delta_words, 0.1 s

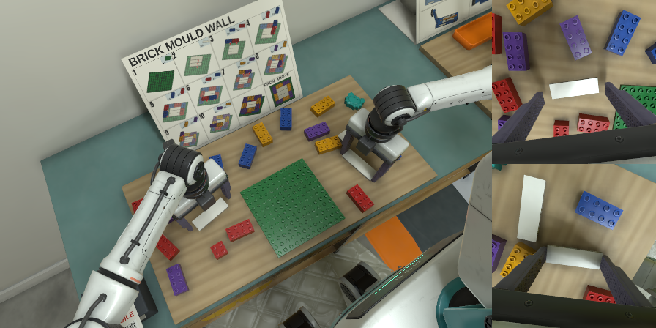R 247 803 371, 0 100 0, 65 0 -76, 95. L -144 773 245, 0 100 0, 75 0 66, 109. Base. Camera 834, -6 90 43, 100 6 0

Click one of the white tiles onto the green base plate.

R right 0 close 40 L right 0 B500500500
